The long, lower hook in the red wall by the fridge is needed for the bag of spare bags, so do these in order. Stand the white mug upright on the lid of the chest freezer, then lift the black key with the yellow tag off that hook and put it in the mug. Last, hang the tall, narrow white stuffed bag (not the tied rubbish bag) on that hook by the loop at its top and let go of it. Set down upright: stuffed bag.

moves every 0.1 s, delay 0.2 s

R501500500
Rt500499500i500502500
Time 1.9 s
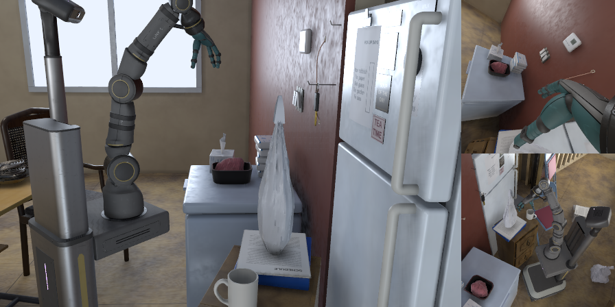C515 R480512586500600500568500573081t513490603i518589604m503590605e420529571

Rt500493497i500508496m500505498
Rt500486492i500514492m500512493
R501500501t499483489i500519487m500518488
Rt500485489m500513490
Rt500491491i500511490m500511491
Rt500495495i500505495
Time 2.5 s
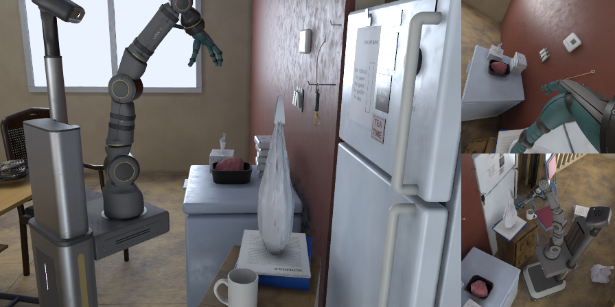C515 R480513585500600500568500573081t512475595i518603597m503603597e420529571

hold
Rt501500500i500498501m500500501
R503505495500502500500t501504504i500497502m500497502
R505515487500506500500t500506504i500495503m500497501
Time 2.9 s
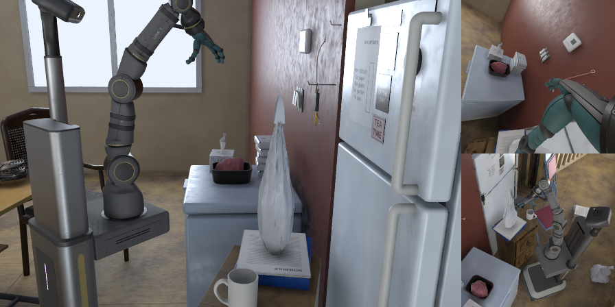C515 R480513586500600500568500573081t512469589i518610590m503610591e419529571

R508528476500511500500t500502502i500498502m500497502
R510540467500516500500t500503502i500498501m500499501
R512548460500519500500t500510506i500493504m500495502
R513553456499521500500t500501501i500499500m501500500
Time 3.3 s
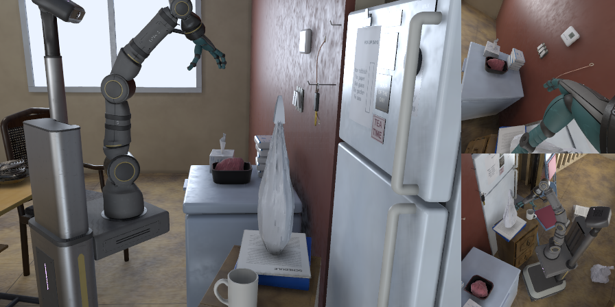C515 R481518581500600500573500568081t513473593i518606593m503607593e414529569

R514556454499522500500t500506504i500494504m500497502
R514556453499522500500t500495497i500503499m500501501
R514556454499522500500t500502501i500499501m500499501
R514556453499522500500t500495497i500504498m500501500
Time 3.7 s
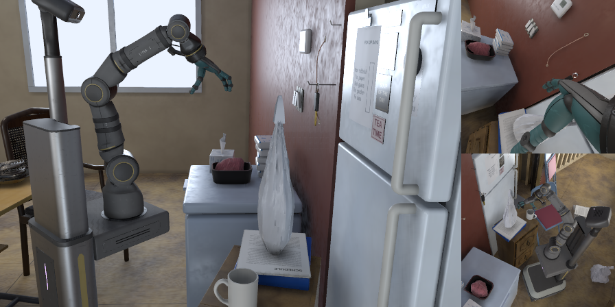C515 R485535567500600500587500549081t513478596i518602595m504605594e401530564

R514556454499523500500i500502499
R514556453500523500500
R514556453500523500500
R515556453500522500500i500499501
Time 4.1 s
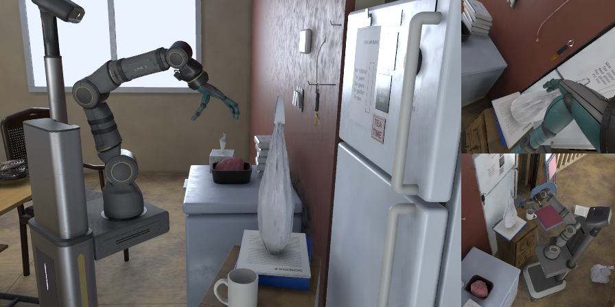C515 R489553551500600500597500526081t513474594i518605594m504605595e395532564

R515556453499522500500t500505504i500495504m500495504
R515556453499522500500
R514556453499522500500
R514556453499522500500t500501500i500497501m500499500
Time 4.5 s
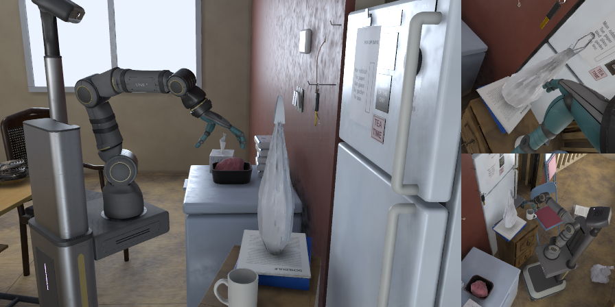C515 R494571536500600501600500502081t513475595i518603596m504604597e396531565

R515556453499523500500t500507503i500493503m500497501
R515556453499523499500t500501500i500500499m500499500
R515556453499523499500t500502501i500498501m500497501
R515556453499522500500t500497499i500504498m500501500
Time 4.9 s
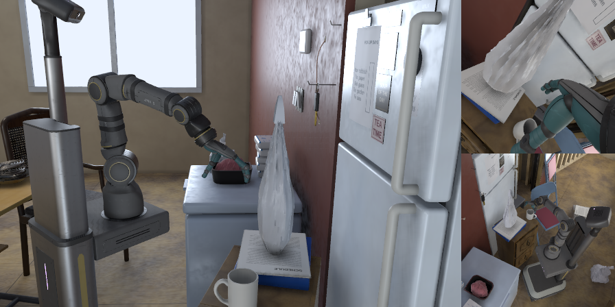C515 R498589521499600501597501477081t513480598i518597599m504600599e406530566

R515556453499522500500
R515555452499523500500
R514554454499522500500
R513550458499520500500
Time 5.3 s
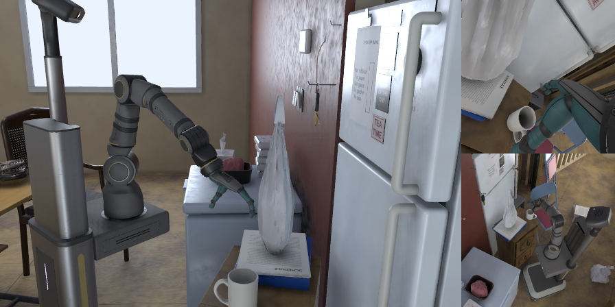C515 R502608506499600500589501454081t513479598i518599598m504600599e425530567

R512543465500516499500
R510533474500513499500
R507522483500509499500
hold
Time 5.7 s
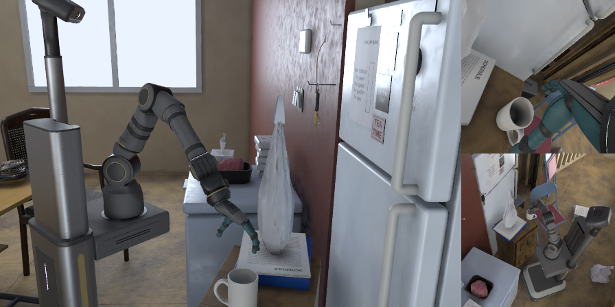C515 R506623492499600500577501436081t513479598i518600597m504600599e443538564

hold
hold
hold
hold
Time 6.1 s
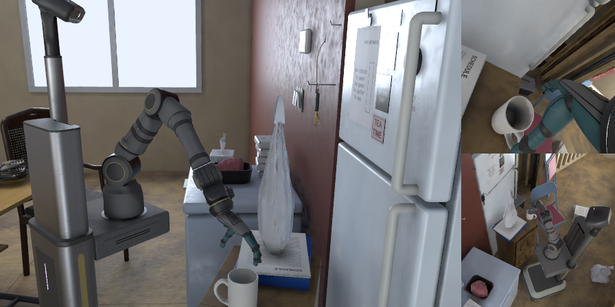C515 R507627489500600500573500431081t513479598i518600597m504600599e448541561

hold
R501499501
hold
R501499501
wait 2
R503508499t500503501i500497502m500498502
R506517497t500505502i500498501m500498500
R508526495t500502501i500499501m500498501
R508529495t500504502i500498501m500498501
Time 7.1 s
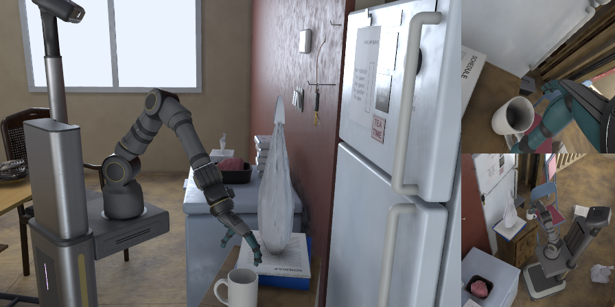C515 R508628489500600500573500431081t513480598i518599598m504600600e449541561

R506529497t500510503i500494502m500496501
R504527498t500499500i500499501m500500501
R502523500t500501500i500499501m500499500
R501519500t500504502i500496502m500498501
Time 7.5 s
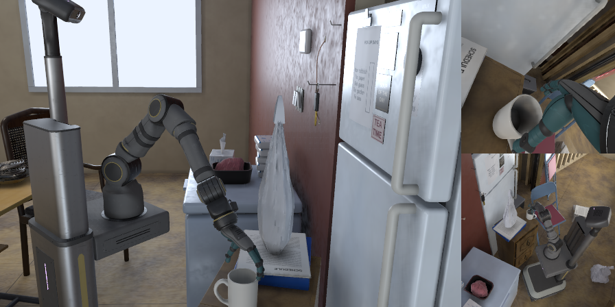C515 R510637487500600500573500431081t513486601i518595600m504596601e452545557

R500512501t500496499i500501500m500501500
Ri500502499
R500502501t500494497
hold
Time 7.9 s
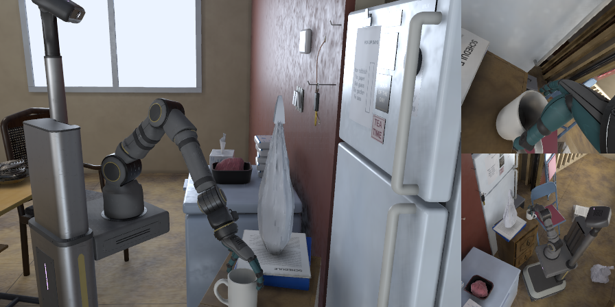C515 R510643487500600500573500431081t513485601i518594601m504596601e453547552

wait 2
Rt500505503i500495503m500494503
Rt500504503
Rt500504502i500495503
Rt500504502i500495503m500495502
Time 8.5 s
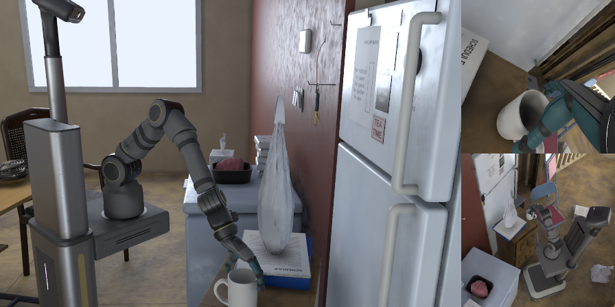C515 R510644487500600500573500431081t512482599i518597600m504597601e453548552

Rt500507503i500495503m500496502
Rt500505502i500495502m500496501
Rt500505502i500495502m500496501
Rt500504501i500495500m500495500
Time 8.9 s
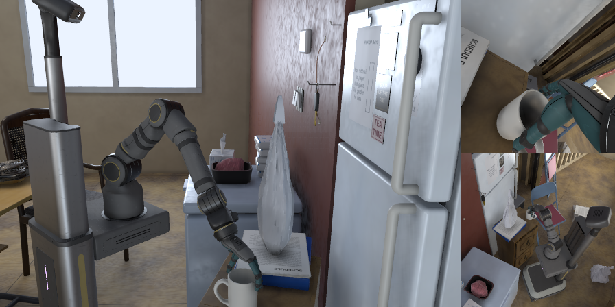C515 R510644487500600500573500431081t512487602i518591604m504590605e453548552

Rt500499500i500501500m500495500
Rm500495500
Rm500495500
Rm500495500
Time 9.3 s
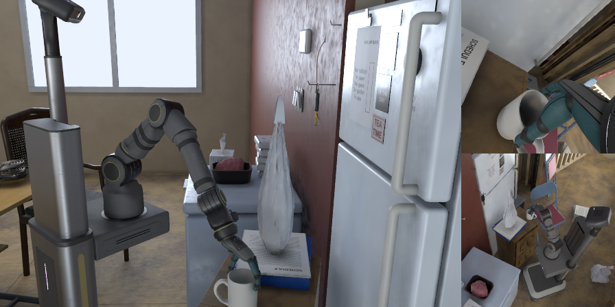C515 R510644487500600500573500431081t512491604i517584605m504585605e453548552

Rt501501500i500499500m500499500
Rt501512503i500493502m500497500
Rt501523504i500486503m500493500
Rt501530504i500483503m500490500
Rm500490500
Rt501530502i499482501m500486499
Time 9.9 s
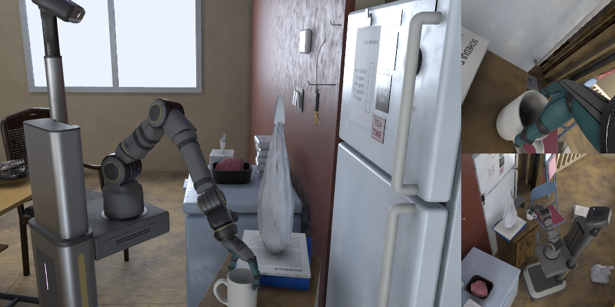C515 R510644487500600500573500431078t512492604i518584606m504581605e453548552

hold
Rt501529502
Rm501485499
hold
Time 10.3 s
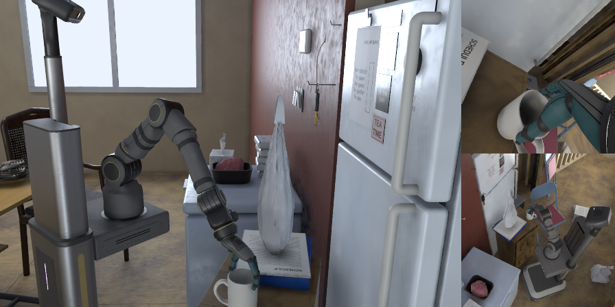C515 R510644487500600500573500431074t512494605i517581606m503581605e453548552

R500498501
R498489501
R496477501
R493464503500499500500
R491457507500498500500
R488459520500496500500
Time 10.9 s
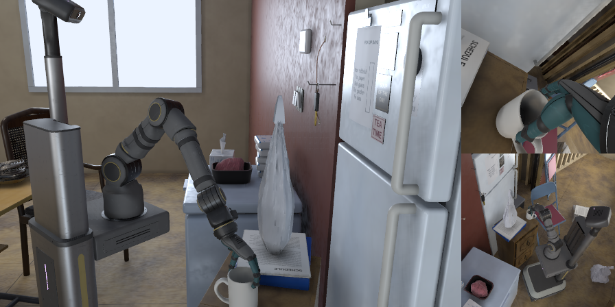C515 R510641487500600500573500431074t512495605i517581606m503581605e452547553

R486463534499493500500
R484470550500490500500
R483474560500488500500
R483477566500487501500
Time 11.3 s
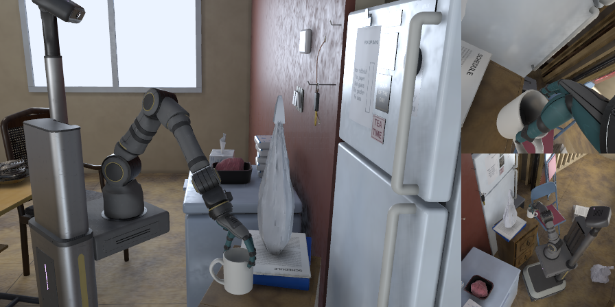C515 R507630490500600500575500433074t512495605i518581606m503581605e446540561

R483479567500487501500t500527502
R484482565501487501500
R486485562501487501500
R488486562501487500500
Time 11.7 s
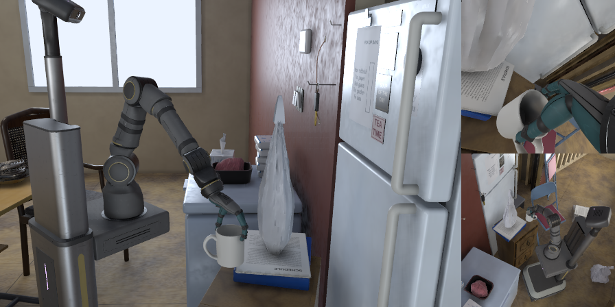C515 R501621511500600499583499445074t512494605i518581606m503581605e429531569

R490485564500487500500
R492484568499486500500
R493486570499486500500
R495489572500485500500
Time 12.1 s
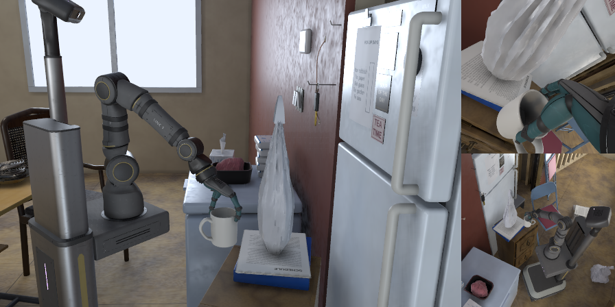C515 R496616532500600501590500457074t512494605i518581606m503581605e409529565

R497492572500485500500
R500495573501485500500
R502497573500485501500t499527502
R504499574501485500500
